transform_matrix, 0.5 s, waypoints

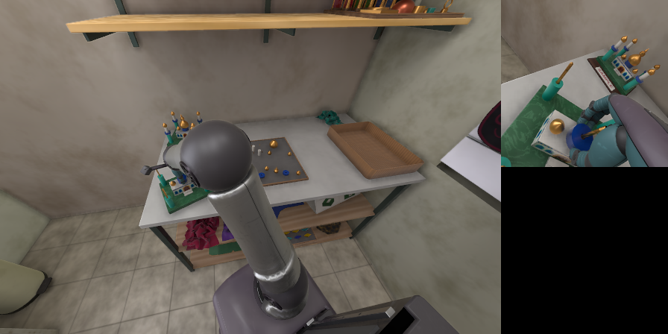R 592 153 906, 0 0 -100, 100 2 0, 33, tips 16 22 124, 24 70 125, 6 70 125, -10 43 56, -22 42 51. Base. Camera 14 116 1466, 62 -34 -71, -47 -88 0
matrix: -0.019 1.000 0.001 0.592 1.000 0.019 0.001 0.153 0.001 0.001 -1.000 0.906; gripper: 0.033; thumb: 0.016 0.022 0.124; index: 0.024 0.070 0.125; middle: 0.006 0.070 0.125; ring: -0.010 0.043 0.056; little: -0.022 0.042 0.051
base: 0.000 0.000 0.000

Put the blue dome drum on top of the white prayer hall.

matrix: -0.018 1.000 0.002 0.592 1.000 0.018 0.001 0.152 0.001 0.002 -1.000 0.903; gripper: 0.020; thumb: 0.016 0.021 0.124; index: 0.024 0.071 0.125; middle: 0.006 0.071 0.125; ring: -0.010 0.042 0.056; little: -0.021 0.041 0.051
